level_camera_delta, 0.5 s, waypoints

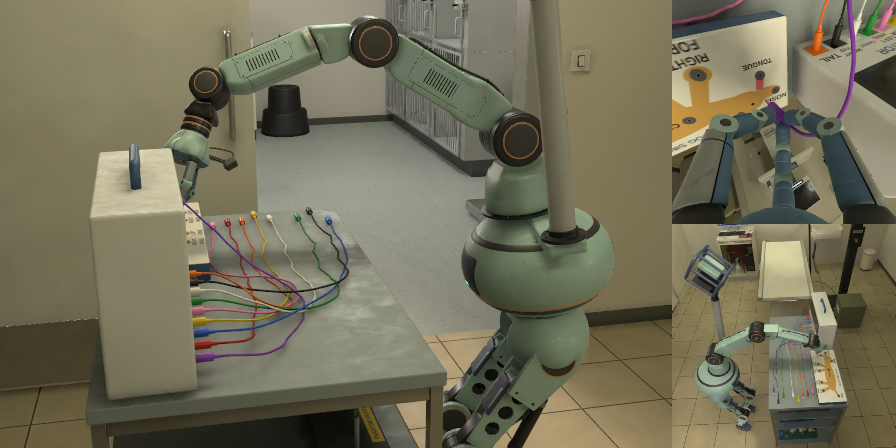R -337 474 1649, -30 82 -50, -35 -57 -74, 10, tips 0 -19 147, 9 4 146, -9 4 146. Base. Camera 621, 0 30 95, 100 1 0

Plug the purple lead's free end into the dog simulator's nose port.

R465532462476509505490t500500500i492499497m508499497 B500500500
